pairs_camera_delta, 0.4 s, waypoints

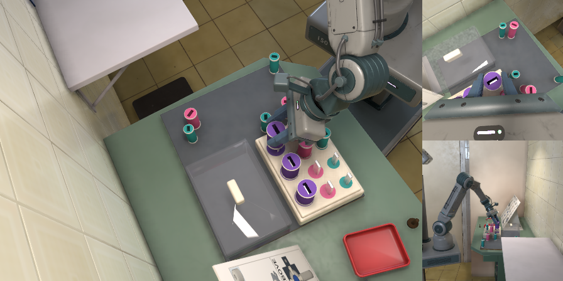R 126 -19 800, -45 36 82, 2 -91 41, 37. Camera 874, -13 -40 -91

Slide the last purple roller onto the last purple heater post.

position x=+5 y=+13 z=+28 rotation rx=+0.0 ry=+0.0 rz=-0.1 grip=-36
